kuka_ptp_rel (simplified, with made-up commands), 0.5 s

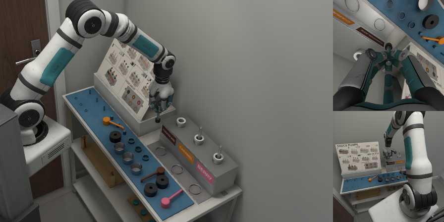R joints 20 35 98 0 47 -72, 586 -193 211, 0 0 -100, 62 79 0, 6, tips 0 -11 145, 11 -4 146, 7 10 146, -7 9 145, -10 -3 146. Torso joints 735. Base. Camera -564 -906 1330, 66 39 -64, 57 -82 9

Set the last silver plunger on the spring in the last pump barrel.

PTP_REL {A1 4.08, A2 6.92, A3 -18.19, A4 0.03, A5 11.25, A6 -4.10}
GRIP(0.0)
